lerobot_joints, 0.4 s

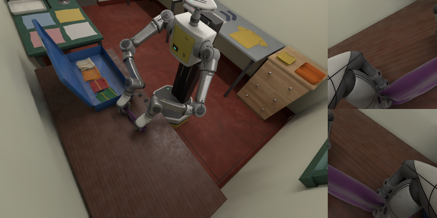R joints 67 17 -78 82 33 -65 84, 700 118 802, -2 12 -99, 99 13 0, 8, tips 15 32 135, 26 53 135, 8 60 137, -11 46 60. L joints 27 35 -26 104 23 -79 48, 682 273 804, 2 -12 -99, -99 -13 0, 4, tips 16 -35 135, 27 -53 135, 7 -56 136, -11 -46 60. Torso joints 676. Base. Camera 926 662 1776, -42 -35 -84, -78 61 14
{"right_j1.pos": 67.2, "right_j2.pos": 16.7, "right_j3.pos": -78.0, "right_j4.pos": 81.6, "right_j5.pos": 33.1, "right_j6.pos": -65.3, "right_j7.pos": 83.6, "right_grip.pos": 8, "right_thumb_x.pos": 15.4, "right_thumb_y.pos": 31.7, "right_thumb_z.pos": 135.2, "right_index_x.pos": 26.2, "right_index_y.pos": 53.2, "right_index_z.pos": 135.4, "right_middle_x.pos": 7.9, "right_middle_y.pos": 59.6, "right_middle_z.pos": 136.8, "right_ring_x.pos": -10.7, "right_ring_y.pos": 46.2, "right_ring_z.pos": 60.3, "left_j1.pos": 27.0, "left_j2.pos": 35.0, "left_j3.pos": -25.9, "left_j4.pos": 104.4, "left_j5.pos": 22.9, "left_j6.pos": -78.8, "left_j7.pos": 47.9, "left_grip.pos": 4, "left_thumb_x.pos": 15.8, "left_thumb_y.pos": -34.6, "left_thumb_z.pos": 135.4, "left_index_x.pos": 27.1, "left_index_y.pos": -53.4, "left_index_z.pos": 135.5, "left_middle_x.pos": 7.4, "left_middle_y.pos": -56.2, "left_middle_z.pos": 136.4, "left_ring_x.pos": -10.7, "left_ring_y.pos": -46.4, "left_ring_z.pos": 59.9, "t1.pos": 675.9, "forward.pos": 0.0, "left.pos": 0.0, "turn_left.pos": 0.0}

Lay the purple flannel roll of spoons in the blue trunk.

{"right_j1.pos": 67.6, "right_j2.pos": 16.9, "right_j3.pos": -77.6, "right_j4.pos": 82.4, "right_j5.pos": 32.9, "right_j6.pos": -66.4, "right_j7.pos": 84.0, "right_grip.pos": 0, "right_thumb_x.pos": 17.2, "right_thumb_y.pos": 48.6, "right_thumb_z.pos": 130.3, "right_index_x.pos": 23.8, "right_index_y.pos": 46.1, "right_index_z.pos": 132.4, "right_middle_x.pos": 5.9, "right_middle_y.pos": 51.0, "right_middle_z.pos": 132.3, "right_ring_x.pos": -10.7, "right_ring_y.pos": 45.9, "right_ring_z.pos": 60.0, "left_j1.pos": 27.3, "left_j2.pos": 35.2, "left_j3.pos": -25.7, "left_j4.pos": 104.9, "left_j5.pos": 23.1, "left_j6.pos": -79.4, "left_j7.pos": 48.0, "left_grip.pos": 0, "left_thumb_x.pos": 17.4, "left_thumb_y.pos": -52.2, "left_thumb_z.pos": 130.4, "left_index_x.pos": 24.2, "left_index_y.pos": -45.7, "left_index_z.pos": 133.2, "left_middle_x.pos": 6.4, "left_middle_y.pos": -48.5, "left_middle_z.pos": 132.6, "left_ring_x.pos": -10.7, "left_ring_y.pos": -45.5, "left_ring_z.pos": 60.5, "t1.pos": 676.0, "forward.pos": 0.0, "left.pos": 0.0, "turn_left.pos": 0.0}
